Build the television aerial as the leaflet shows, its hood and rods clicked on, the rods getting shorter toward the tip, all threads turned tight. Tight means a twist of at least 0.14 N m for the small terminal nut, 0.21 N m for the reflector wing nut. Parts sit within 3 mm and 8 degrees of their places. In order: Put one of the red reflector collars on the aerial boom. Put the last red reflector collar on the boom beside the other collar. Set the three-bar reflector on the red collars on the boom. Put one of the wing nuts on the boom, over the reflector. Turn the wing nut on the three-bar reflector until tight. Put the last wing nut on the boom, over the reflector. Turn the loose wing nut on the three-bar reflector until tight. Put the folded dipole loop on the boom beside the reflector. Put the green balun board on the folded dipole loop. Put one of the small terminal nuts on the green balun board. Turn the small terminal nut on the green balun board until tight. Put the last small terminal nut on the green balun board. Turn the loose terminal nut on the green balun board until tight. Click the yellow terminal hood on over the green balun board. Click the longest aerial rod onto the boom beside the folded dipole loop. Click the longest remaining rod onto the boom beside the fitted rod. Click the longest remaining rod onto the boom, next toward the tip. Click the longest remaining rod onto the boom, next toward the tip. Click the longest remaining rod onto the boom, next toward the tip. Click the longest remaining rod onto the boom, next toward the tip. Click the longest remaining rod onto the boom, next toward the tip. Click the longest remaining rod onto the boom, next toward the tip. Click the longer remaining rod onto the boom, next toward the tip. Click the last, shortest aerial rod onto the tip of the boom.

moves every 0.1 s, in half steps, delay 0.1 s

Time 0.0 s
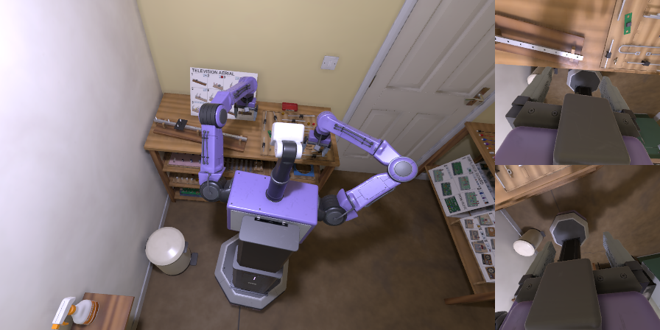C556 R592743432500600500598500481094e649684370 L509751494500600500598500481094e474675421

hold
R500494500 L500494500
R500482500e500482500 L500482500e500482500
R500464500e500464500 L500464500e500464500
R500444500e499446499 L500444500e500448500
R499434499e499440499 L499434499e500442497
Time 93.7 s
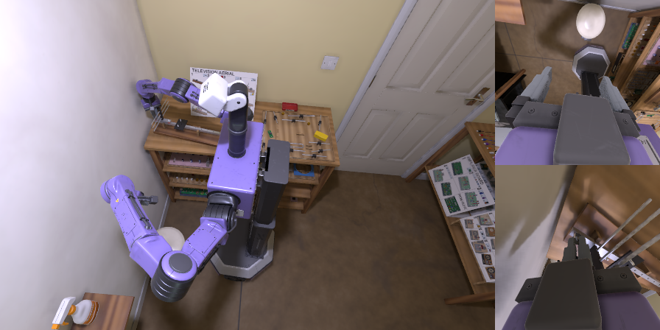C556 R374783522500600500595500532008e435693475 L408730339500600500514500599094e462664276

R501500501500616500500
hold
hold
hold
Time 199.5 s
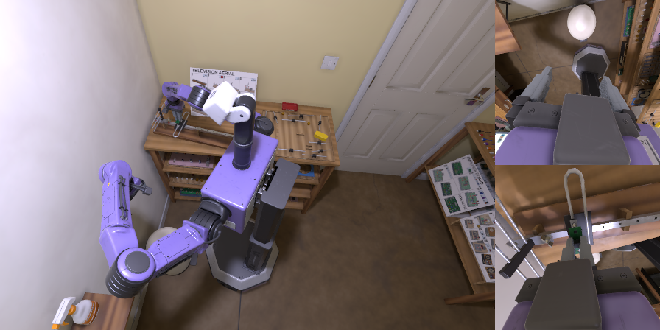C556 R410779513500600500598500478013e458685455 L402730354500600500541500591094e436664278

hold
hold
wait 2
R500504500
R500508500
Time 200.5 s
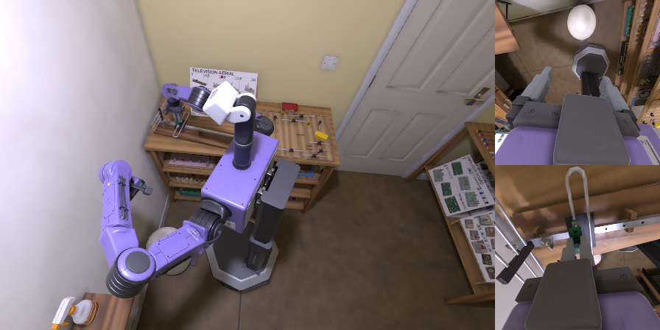C556 R410781513500600501598500478013e457687456 L402730354500600500541500591094e436663278

R503516500
R503518500
R500518500
R500518500
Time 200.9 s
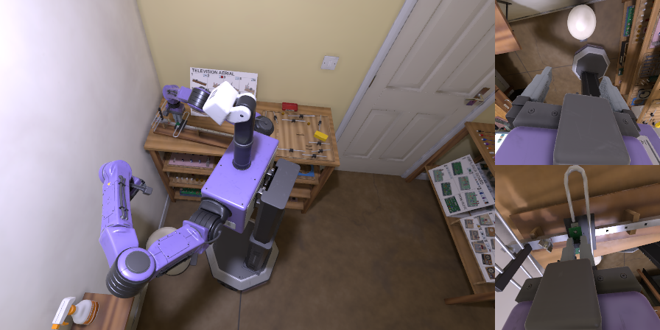C556 R410784513500600500598500478013e457689456 L402730354500600500541500591094e436663278

R500516500
R500516500
hold
hold
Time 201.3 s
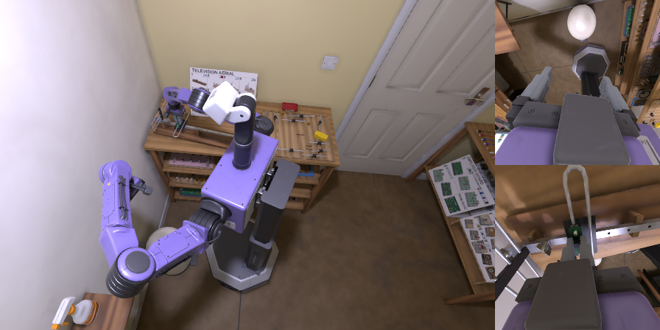C556 R410786513500600501598500478013e457690457 L402730354500600500541500591094e436663278

hold
R500500500500500500511
hold
hold
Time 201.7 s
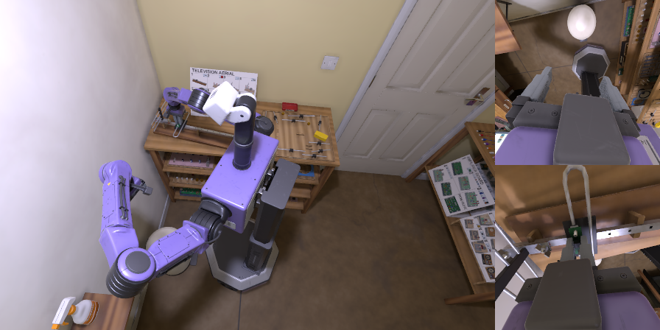C556 R410787513500600500598500478024e457690457 L402730354500600500541500591094e436663278

hold
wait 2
R503474500
R510448502e504466487
R534434503500506500500e510446479
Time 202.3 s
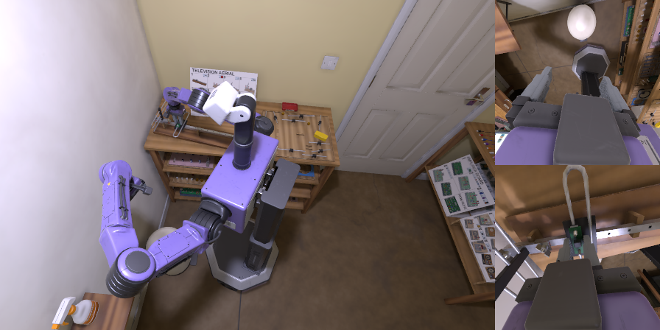C556 R410785513500600500598500478024e457690457 L402730354500600500541500591094e436663278

R568440507500512500500e515436475
R609462512500520500500e520432478
R640486515499526501500e524436488
R660504518499530499500
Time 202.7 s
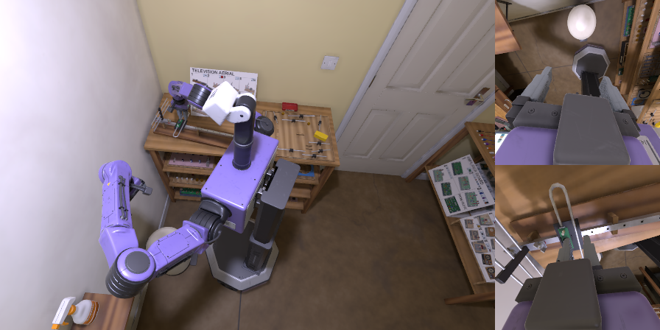C556 R421777514500600501596501472024e459681453 L402730354500600500541500591094e436663278

R668512518499532499500
R671514518499534499500
R672514517499534499500e532462527
R674514518499534499500e533468534
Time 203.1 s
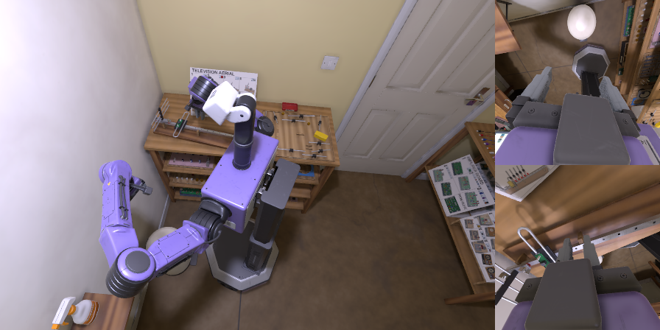C556 R447778518499600500589501455024e464672454 L402730354500600500541500591094e436663278

R672514517499534499503
R671514518500534497500
R671514518501534499500
R671514518501534499500e550486566
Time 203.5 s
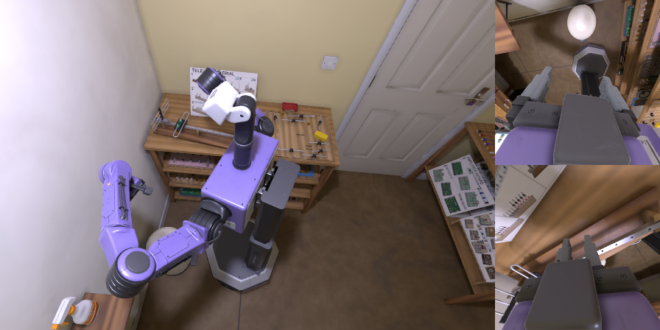C556 R474780521499600500580500440027e470667460 L402730354500600500541500591094e436663278

R671514518500534500500e554492570
R671514518499534499500
R671514518499534499500
R671514518500534497500
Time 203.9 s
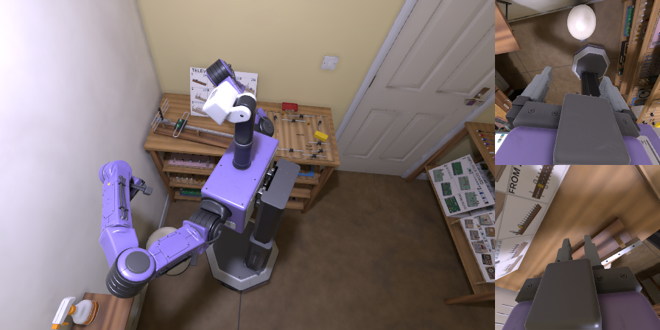C556 R500782524499600500567500426027e478664471 L402730354500600500541500591094e436663278

R671516518501534499500
R671514518501532499500e581518575
R671514518501532499500e584526572
R672514517500532497500e585532568
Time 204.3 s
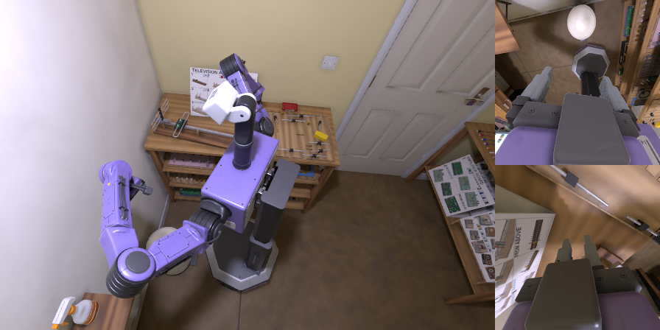C556 R530785528499600500551500414027e494666487 L402730354500600500541500591094e436663278

R671514518499534499500e591538565
R671514518500534500500e595542561
R671514518500534500500
R671514518501534499500
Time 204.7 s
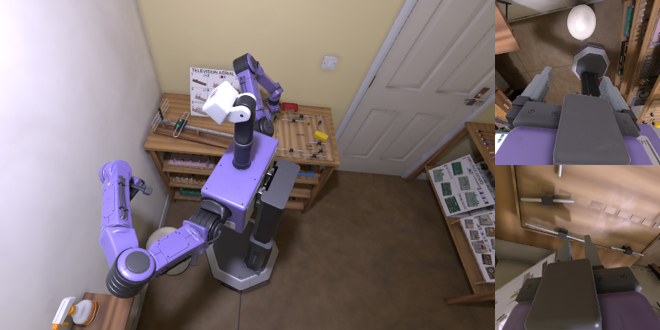C556 R557787531499600500534500406027e509673497 L402730354500600500541500591094e436663278

R671514518501534499503
R671514518501534499500
R671514518501534499500
R671514518501534499500
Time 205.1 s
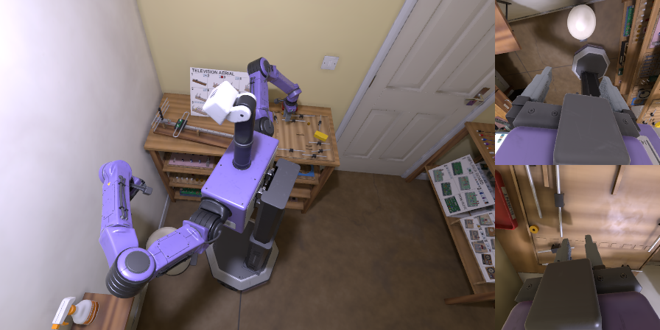C556 R580789533499600500518500402030e522679502 L402730354500600500541499591094e436663278

R669514520501532499500
R661514520501532499500
R645516518501528499500
R607524513501522499500
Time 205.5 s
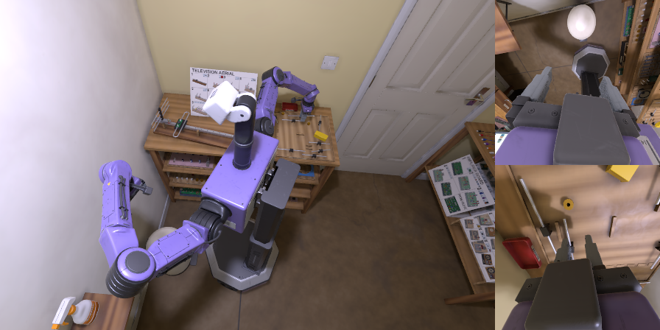C556 R607791536499600500501500400030e540692504 L402730354500600500541500591094e436663278

R569532508
R534528506501506499500
R515520504
hold
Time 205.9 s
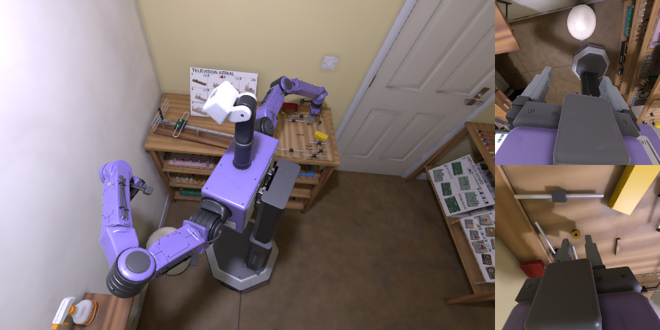C556 R618796537499600500493500400030e552703502 L402730354500600500541500591094e436663278

hold
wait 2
R500510503
R500520503
R500532503
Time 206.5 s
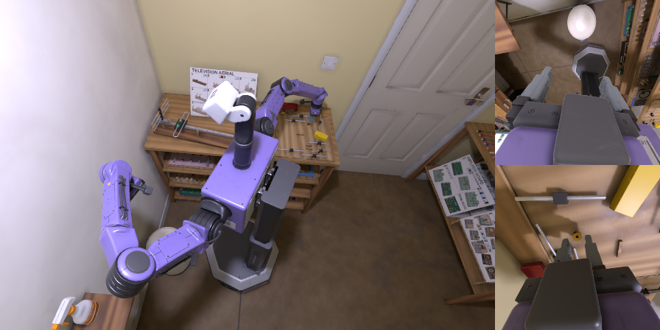C556 R619797538500600500493500400030e553705501 L402730354500600500541500591094e436663278

R501536501
R500532500
R500524500
R500514500
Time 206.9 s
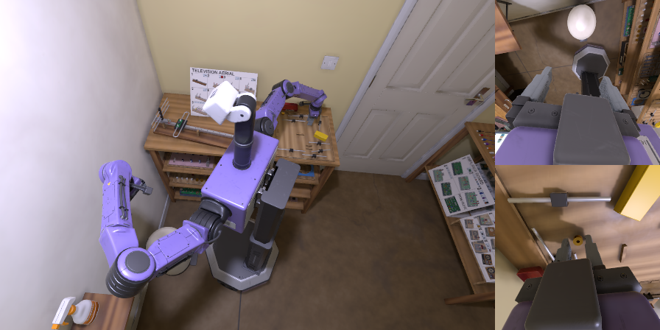C556 R619802538500600500493500400030e555708500 L402730354500600500541500591094e436663278

R500510500
hold
R500504500
hold
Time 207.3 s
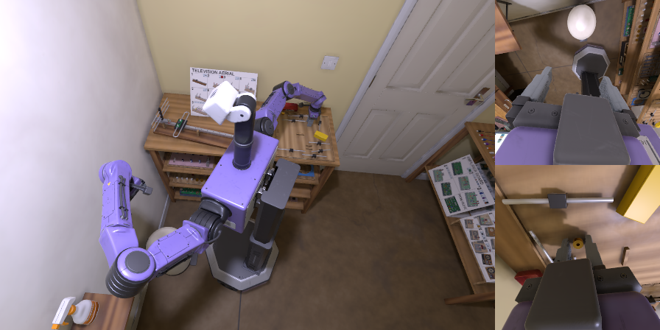C556 R619804538500600500493500400030e556709500 L402730354500600500541500591094e436663278

R500500500500500500470
hold
hold
hold
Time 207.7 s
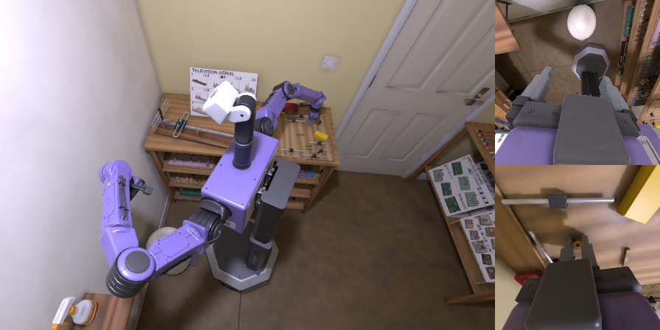C556 R619804538500600500493500400018e556709500 L402730354500600500541500591094e436663278

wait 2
R499472499
R493446498500498500500
R468420498500490500500
R435414493500480500500
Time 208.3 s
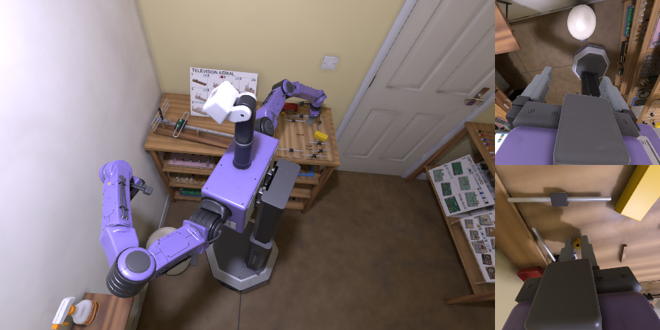C556 R618798538500600500494500400018e553705501 L402730354500600500541500591094e436663278

R396430490500462500500
R362452486499446501500
R340472485497434500500
R331482483497430500500
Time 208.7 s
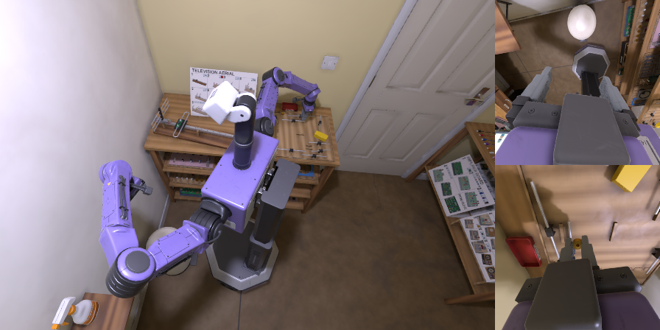C556 R603789537500600501514501401018e541693504 L402730354500600500541500591094e436663278

R326486482497428500500e383422483
R326486482499428501500e387430473
R326486482499426501500
R326486482499426501500
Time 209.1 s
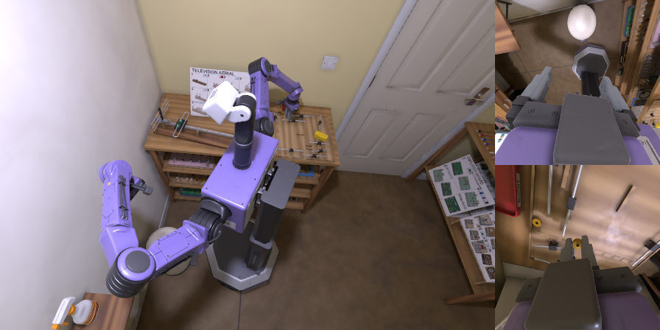C556 R573787534501600501554501416018e519677500 L402730354500600500541500591094e436663278

R326486482497426500500
R326486482497428500500
R326486482499428501500e409456443
R328486483499428501500
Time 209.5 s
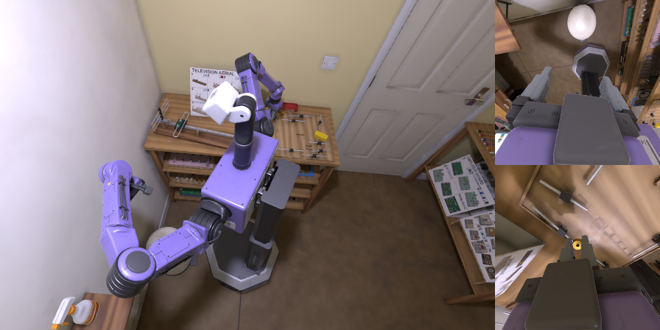C556 R546784531501600501582500443018e503668492 L402730354500600500541500591094e436663278

R328486483499426501500
R328486483499428501500
R328486483499428501500e426480432
R328486483499428501500e429486432
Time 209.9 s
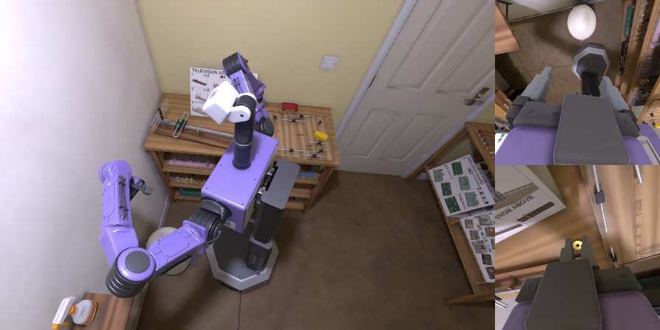C556 R523783529500600500597500474018e494664485 L402730354500600500541500591094e436663278

R329486484500428500500e432492432
R329486484500428500500e437496435
R329486484500428500500e443500438
R329486484499428501500e447506443
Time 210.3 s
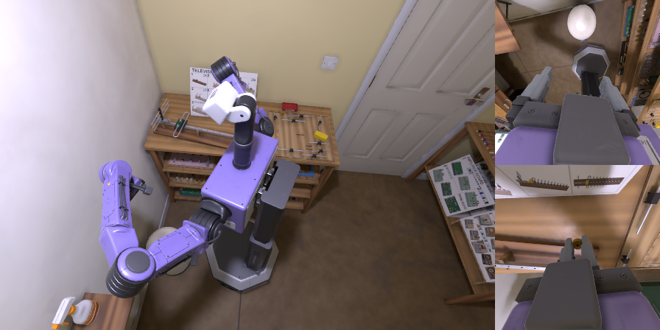C556 R492780526501600500598499518018e480663471 L402730354500600500541500591094e436663278

R329486482499428501500e453512448
R329486484499428501500e455516454
R331486483499428501500e460520461
R331486483499428501500e461526468
